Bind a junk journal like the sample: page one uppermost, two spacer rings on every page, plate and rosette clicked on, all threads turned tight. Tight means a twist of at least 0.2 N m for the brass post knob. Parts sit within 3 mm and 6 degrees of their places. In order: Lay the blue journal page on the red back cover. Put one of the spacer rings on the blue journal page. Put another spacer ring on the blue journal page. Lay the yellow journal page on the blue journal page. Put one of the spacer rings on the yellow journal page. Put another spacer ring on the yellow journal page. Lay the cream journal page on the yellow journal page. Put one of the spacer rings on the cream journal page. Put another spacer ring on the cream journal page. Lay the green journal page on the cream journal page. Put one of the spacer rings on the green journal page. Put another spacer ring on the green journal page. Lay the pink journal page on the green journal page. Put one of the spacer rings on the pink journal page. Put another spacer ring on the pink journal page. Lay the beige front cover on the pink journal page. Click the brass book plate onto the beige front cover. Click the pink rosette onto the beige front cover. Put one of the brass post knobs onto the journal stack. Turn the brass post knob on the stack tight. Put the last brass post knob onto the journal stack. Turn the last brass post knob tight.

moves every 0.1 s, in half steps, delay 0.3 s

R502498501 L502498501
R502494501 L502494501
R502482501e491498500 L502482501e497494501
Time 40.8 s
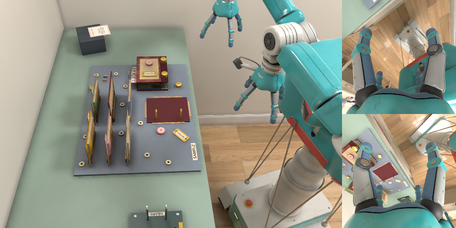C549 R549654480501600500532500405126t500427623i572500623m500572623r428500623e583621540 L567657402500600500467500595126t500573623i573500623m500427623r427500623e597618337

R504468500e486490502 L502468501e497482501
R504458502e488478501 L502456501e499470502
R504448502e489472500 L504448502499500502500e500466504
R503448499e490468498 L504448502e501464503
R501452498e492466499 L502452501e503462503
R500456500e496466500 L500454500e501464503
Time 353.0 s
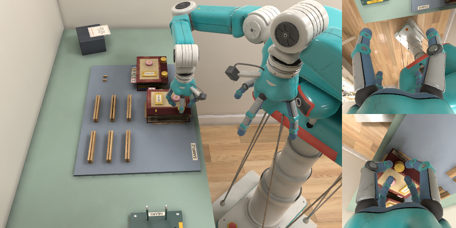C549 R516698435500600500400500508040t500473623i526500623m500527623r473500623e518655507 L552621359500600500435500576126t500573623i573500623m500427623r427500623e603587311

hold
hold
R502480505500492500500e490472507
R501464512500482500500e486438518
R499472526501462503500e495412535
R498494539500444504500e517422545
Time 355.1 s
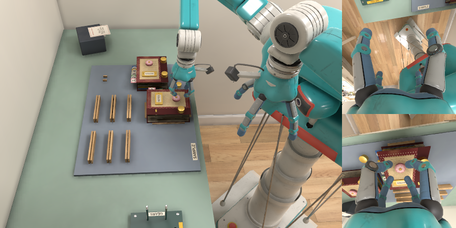C549 R516696453494600499433495426040t500473623i526500623m500527623r473500623e530616521 L552621359500600500435500576126t500573623i573500623m500427623r427500623e603587311

R502508555503426503500e580554551
R503508552503426503500e586570547
R504508550503426503500e583570534
R502508549503426503500e583566525
R502506549503428503500e577564514
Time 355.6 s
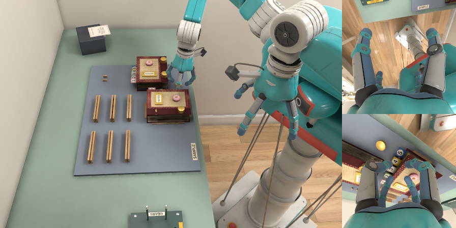C549 R515698465492600496488495401040t500473623i526500623m500527623r473500623e545622532 L552621359500600500435500576126t500573623i573500623m500427623r427500623e603587311

R502506545503434503500e567556507
R503504534503448503500e549544502
R501502522501464503500e532536497
R500500511500482500500
R500498504500494500500
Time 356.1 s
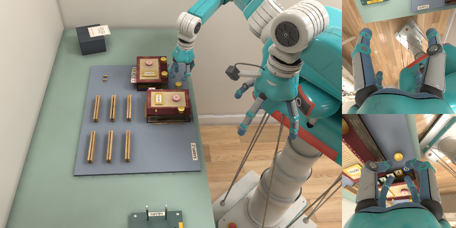C549 R515701478492599492551497414040t500473623i526500623m500527623r473500623e567640537 L552621359500600500435500576126t500573623i573500623m500427623r427500623e603587311

hold
hold
R500518491e496526494
R498540484e495552487
R499550488500498500500e496548485
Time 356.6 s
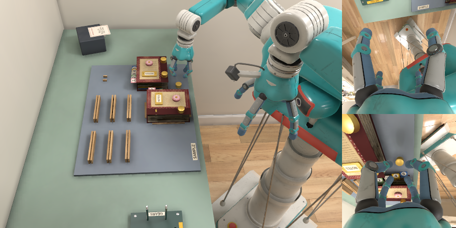C549 R515701481492599491565498424040t500473623i526500623m500527623r473500623e571644537 L552621359500600500435500576126t500573623i573500623m500427623r427500623e603587311

R500550496
R501540498
R500526500
R502510501
R502502501
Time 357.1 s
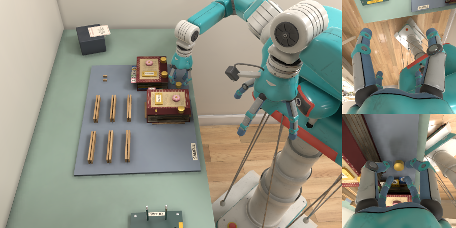C549 R515712478492599491565498424040t500473623i526500623m500527623r473500623e570654534 L552621359500600500435500576126t500573623i573500623m500427623r427500623e603587311

hold
hold
Rt500504500i496500500m500496500r504500500
Rt500505500
Rt500505500i495500500m500496500r505500500
Rt500505500i495500500m500495500r505500500
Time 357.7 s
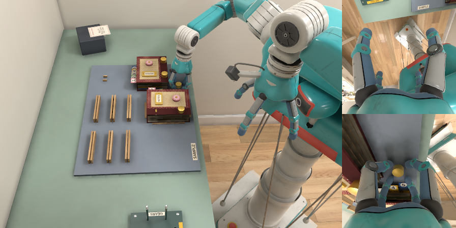C549 R515715478492599491565498424040t500473623i526500623m500527623r473500623e571655534 L552621359500600500435500576126t500573623i573500623m500427623r427500623e603587311

Rt500505500i495500500r505500500
Rt500505500i495500500m500495500r505500500
Rt500505500i495500500m500495500r505500500
Rt500505500i495500500m500495500r505500500
Rt500501500i499500500m500499500r501500500
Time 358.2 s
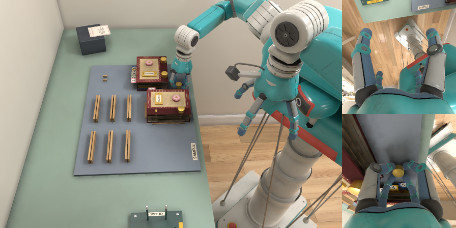C549 R515715478492599491565498424026t500481623i519500623m500520623r480500623e571655534 L552621359500600500435500576126t500573623i573500623m500427623r427500623e603587311

Rt500509496i488500494m500488494r513500494
Rt500517490i477500486m500476486r524500485
Rt500522486i470500479m500469479r531500478
Rt500521486m500471480
Rr529500480
R500494500r528500481
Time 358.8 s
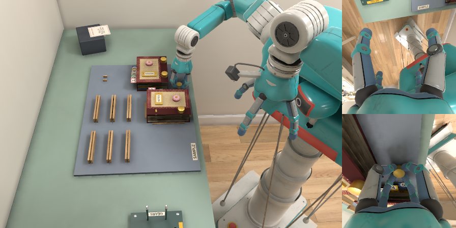C549 R515715478492599491565498424019t500484623i516500623m500517623r483500623e571655534 L552621359500600500435500576126t500573623i573500623m500427623r427500623e603587311

R500476500
R500454500
R497432492500492500500
R492422483500482500500
R484442467500460500500
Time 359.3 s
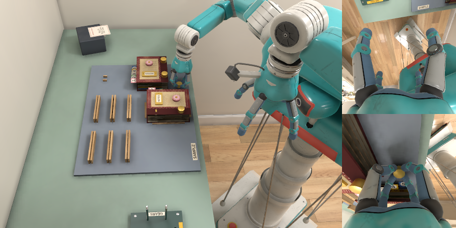C549 R515713478492599491565498424018t500485622i515500622m500516622r484500622e570654534 L552621359500600500435500576126t500573623i573500623m500427623r427500623e603587311

R478472451500440500500
R475488443500430500500
R473490442498430499500
R473490442498428499500
R475492443500428500500e420476469
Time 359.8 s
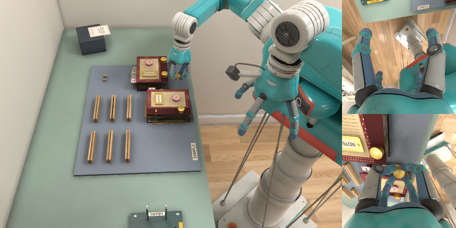C549 R512699472495599490584499445018t500485622i515500622m500516622r484500622e559646535 L552621359500600500435500576126t500573623i573500623m500427623r427500623e603587311

R475492443500430500500e419476460
R476490441498430499500
R476490441497428501500
R476490441497428501500
R476490441500428500500e436500448
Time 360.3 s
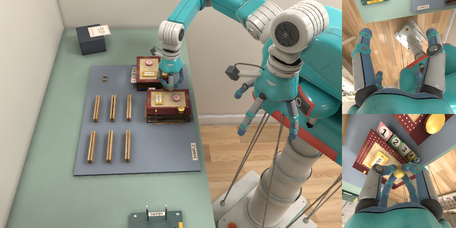C549 R505698456503599489600498509018t500485622i515500622m500516622r484500622e537639527 L552621359500600500435500576126t500573623i573500623m500427623r427500623e603587311

R476492441500430500500e442530444
R477492442498432499500e449544443
R479494447498436499500e457546444
R487508464499454502500
R493520482499476502500
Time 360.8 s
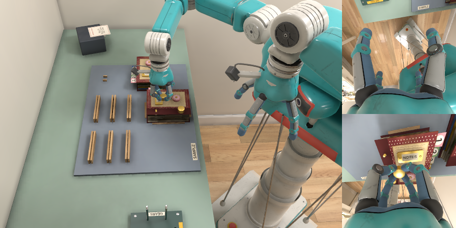C549 R498696441510599493573498568018t500485622i515500622m500516622r484500622e518637513 L552621359500600500435500576126t500573623i573500623m500427623r427500623e603587311

R498516495
R501504498500498500500
hold
hold
R491504505
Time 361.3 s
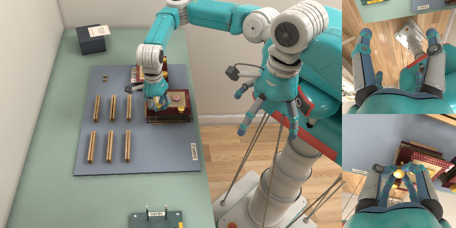C549 R495699433511599496545498589018t500485622i515500622m500516622r484500622e512646504 L552621359500600500435500576126t500573623i573500623m500427623r427500623e603587311

R483510508
R490510509
R500508504
R504508502
R502510501
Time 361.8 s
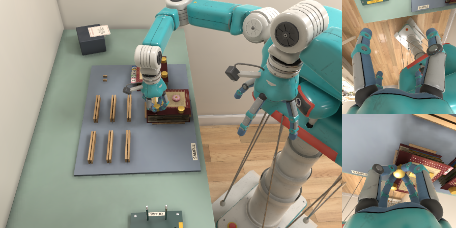C549 R493700434511599497545498589018t500485622i515500622m500516622r484500622e512646504 L552621359500600500435500576126t500573623i573500623m500427623r427500623e603587311

hold
hold
hold
R503500503503522499500t500515492i479500488m500477487r523500487
R501500503505550498500m500478487
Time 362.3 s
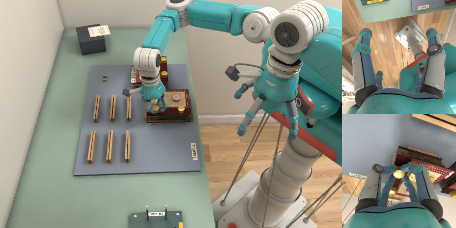C549 R492703434511599496545498589016t500486622i514500621m500515622r484500622e512647504 L552621359500600500435500576126t500573623i573500623m500427623r427500623e603587311

R501500503509580495500t500514493i481500489m500479488r521500488
R500500504511602494500t500513493i482500491m500480489r520500489
R500502504513612495500i483500492m500481490r519500490
R502502505513616495500t500512494i484500492m500482490r518500490
R502502505513616495500e506516501
